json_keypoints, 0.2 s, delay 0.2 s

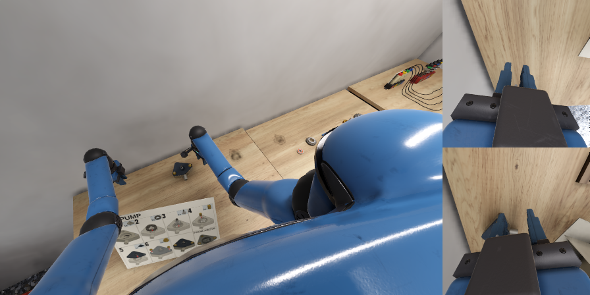R 561 -165 119, 1 0 -100, -95 -30 -1, 40. L 640 245 117, 0 0 -100, -96 29 0, 20. Base. Head -28 55. Camera 94 -34 910, 51 -27 -82, -47 -88 0
{"right": {"points": [560.1, -164.2, 238.7, 589.5, -155.8, 118.9, 532.6, -173.5, 118.5]}, "left": {"points": [639.6, 244.6, 237.5, 620.4, 250.5, 117.5, 659.0, 238.6, 117.5]}, "base": [0.0, 0.0, 0.000], "head": [-0.488, 0.959]}

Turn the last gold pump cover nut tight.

{"right": {"points": [551.1, -179.8, 243.7, 576.1, -163.6, 123.7, 526.7, -196.9, 123.6]}, "left": {"points": [639.6, 244.7, 237.4, 620.5, 250.5, 117.4, 659.0, 238.6, 117.4]}, "base": [0.1, 0.1, 0.000], "head": [-0.486, 0.959]}
